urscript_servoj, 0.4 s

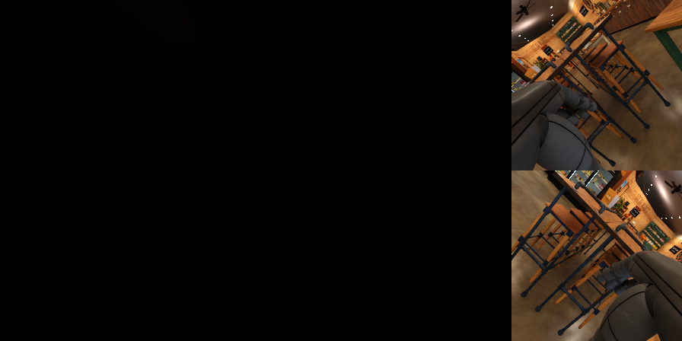R joints 81 12 -66 67 37 -60 42, 722 6 1087, 33 8 -94, 91 23 34, 81, tips 13 -10 103, 18 89 104, 3 90 105, -11 90 102, -24 88 86. L joints 70 58 -71 112 37 -55 55, 601 206 1021, 34 -6 -94, -93 16 -34, 81, tips 13 10 103, 18 -89 104, 3 -90 105, -10 -90 102, -24 -88 86. Torso joints 729. Base. Camera -112 -49 1225, 1 -95 -31, -100 1 -8
servoj([1.4065, 0.2060, -1.1585, 1.1755, 0.6408, -1.0505, 0.7332]) # right
rq_move(0) # right
set_thumb([0.013, -0.010, 0.103]) # right
set_index([0.018, 0.089, 0.104]) # right
set_middle([0.003, 0.090, 0.105]) # right
set_ring([-0.011, 0.090, 0.102]) # right
set_little([-0.024, 0.088, 0.086]) # right
servoj([1.2190, 1.0109, -1.2421, 1.9613, 0.6494, -0.9667, 0.9576]) # left
rq_move(0) # left
set_thumb([0.013, 0.010, 0.103]) # left
set_index([0.018, -0.089, 0.104]) # left
set_middle([0.003, -0.090, 0.105]) # left
set_ring([-0.010, -0.090, 0.102]) # left
set_little([-0.024, -0.088, 0.086]) # left
set_torso([0.729])
set_base([0.000, 0.000, 0.0000])

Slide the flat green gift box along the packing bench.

servoj([1.4062, 0.2085, -1.1582, 1.1809, 0.6398, -1.0525, 0.7352]) # right
servoj([1.2191, 1.0118, -1.2416, 1.9646, 0.6481, -0.9686, 0.9593]) # left
set_base([0.065, 0.012, -0.0073])
